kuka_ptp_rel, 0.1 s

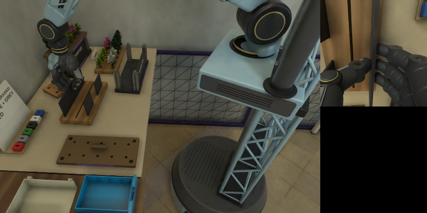R joints -31 51 -8 92 11 34 -8, 738 319 908, 6 3 -100, 91 41 7, 0, tips 0 -14 175, 30 10 177, 0 9 178, -30 9 178. Torso joints 603. Base. Camera 10 777 1521, 35 -62 -70, -87 -49 0

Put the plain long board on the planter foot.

PTP_REL {A1 0.13, A2 -1.44, A3 -0.10, A4 0.80, A5 -0.26, A6 0.63, A7 -0.07}
GRIP(0.1)
